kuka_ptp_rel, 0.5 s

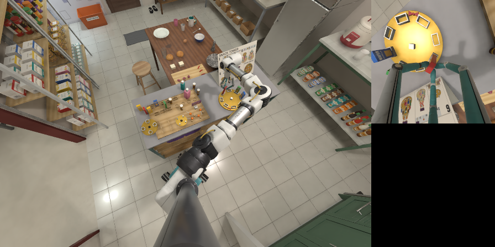R joints 50 107 -68 80 101 -76 -27, 221 -838 113, -6 -3 -100, 100 2 -6, 12, tips 0 -18 199, 7 5 197, -9 5 198. Torso joints 402. Base. Head -50 68. Camera 23 -58 1042, 24 -28 -93, -76 -65 0

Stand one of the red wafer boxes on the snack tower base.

PTP_REL {A1 -0.53, A2 -0.70, A3 -1.69, A4 -0.22, A5 0.28, A6 2.22, A7 0.06}
GRIP(0.0)
